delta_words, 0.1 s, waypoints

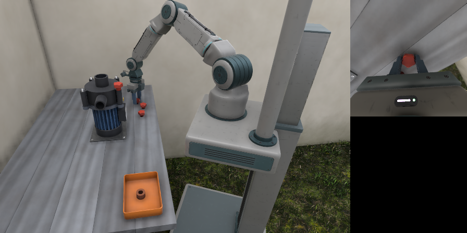R -210 622 1181, -1 100 -1, 42 1 91, 36. Base. Camera 1401, 1 52 85, 100 -2 0

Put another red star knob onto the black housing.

R left 1 up 25 near 1 ccw 6 close 10 B500500500
